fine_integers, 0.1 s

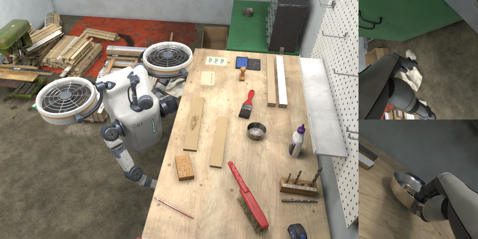R 394 148 278, 43 42 -80, 57 56 61, 1, tips 15 40 125, 21 54 126, 4 58 125, -13 65 122, -28 53 109. L -299 485 616, -40 -26 -88, -12 -94 33, 96, tips 15 12 123, 21 -106 124, 4 -106 125, -13 -107 122, -28 -104 102. Camera 1135 -434 1923, -60 38 -71, 56 83 -3
39360,14806,27780,10644,25476,8572,103,1519,4033,12467,2144,5442,12592,401,5829,12531,-1255,6535,12156,-2782,5253,10915,-29945,48501,61635,27696,-2601,-5565,9600,1503,1199,12308,2110,-10567,12423,397,-10620,12530,-1255,-10690,12154,-2815,-10437,10222

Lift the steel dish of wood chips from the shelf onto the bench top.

39061,14139,30524,10506,25122,9186,0,1973,7369,10505,1942,3343,11591,449,4834,12027,-1255,6058,12063,-2763,5219,10910,-29951,48498,61642,27698,-2600,-5564,9600,1502,1197,12309,2112,-10565,12424,397,-10619,12530,-1257,-10691,12154,-2817,-10436,10223
